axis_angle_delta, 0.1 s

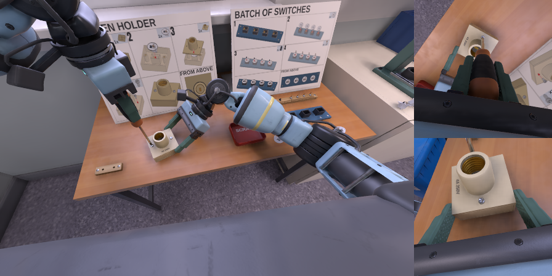R 493 71 27, -31 76 -57, 93 38 0, 86. L 469 137 188, 0 -1 -100, 80 60 -1, 29. Camera 225 -9 425, 54 -7 -84, -13 -99 0

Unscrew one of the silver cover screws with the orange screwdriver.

right position: 0.0 0.0 0.0; rotation: 0.29 -0.47 -0.83 0.1; gripper: 7.7
left position: 0.0 0.0 0.0; rotation: -0.24 0.16 -0.96 0.1; gripper: 0.0
